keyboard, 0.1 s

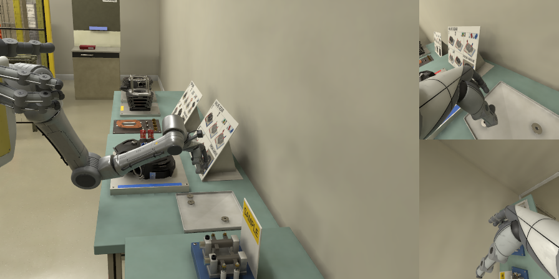R -237 117 611, 91 5 41, 36 40 -84, 104, tips 9 -10 133, 25 112 135, 7 113 135, -11 113 131. L 12 636 1384, 35 93 -15, -28 -5 -96, 18, tips 16 -26 122, 17 -75 124, 7 -47 80, -11 -43 71. Base. Camera 790, 2 35 94, 100 -5 0

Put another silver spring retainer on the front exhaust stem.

L> d11 f10 s19 i1 x1
